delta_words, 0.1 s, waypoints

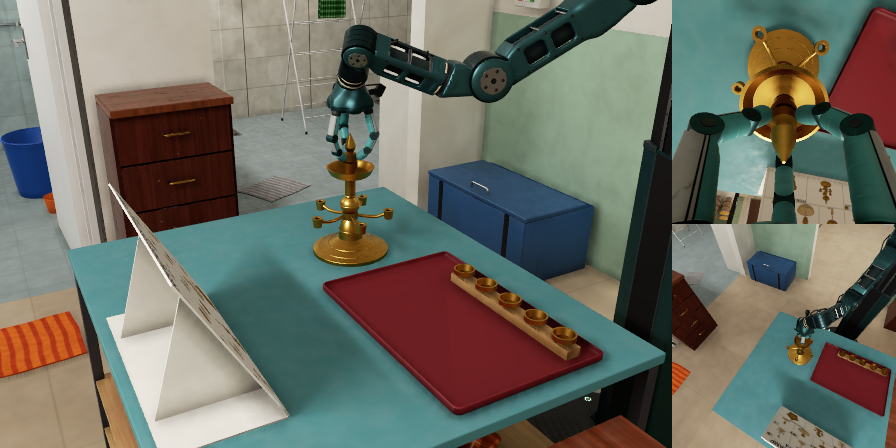R 25 446 1397, 0 100 -1, 24 -1 -97, 27, tips 0 -22 152, 19 11 152, -19 11 152. Base. Camera 677, 0 40 92, 100 1 0

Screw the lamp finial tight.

R right 1 down 1 away 1 ccw 41 open 5t500497501i503501500m497501500 B500500500
